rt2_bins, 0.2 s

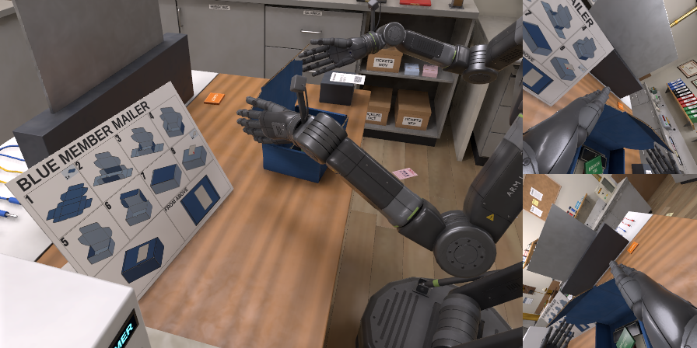R 538 -96 223, 13 99 -8, 93 -15 -33, 30, tips 55 104 74, 27 144 97, 4 154 102, -18 145 98, -40 123 85. L 512 212 222, 29 -95 -8, -89 -30 33, 30, tips 55 -104 74, 27 -144 97, 4 -153 102, -17 -145 97, -40 -123 85. Base. Camera 142 959 637, 40 -70 -59, -87 -49 0

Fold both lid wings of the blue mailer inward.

0 127 139 128 128 128 126 177 128 128 128 128 128 128 128 128 128 128 128 128 128 128 128 130 118 128 128 128 127 177 128 128 128 128 128 128 128 128 128 128 128 128 128 128 128 128 128 128
